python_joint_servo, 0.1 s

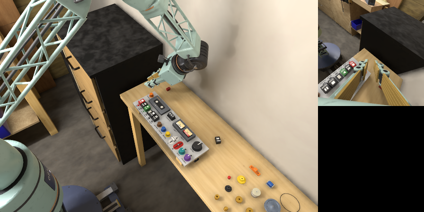R joints 8 46 100 39 64 18, 733 92 130, -26 61 -75, 82 55 16, 24. Torso joints 164. Base. Camera 331 -625 947, 33 54 -78, 84 -55 -2
arm.servo_j([0.141, 0.805, 1.746, 0.677, 1.119, 0.316])
arm.gripper.move(0.024)
torso.move(0.164)
base.move(0.000, 0.000, 0.000)

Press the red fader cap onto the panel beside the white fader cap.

arm.servo_j([0.054, 0.749, 1.736, 0.444, 1.021, 0.265])
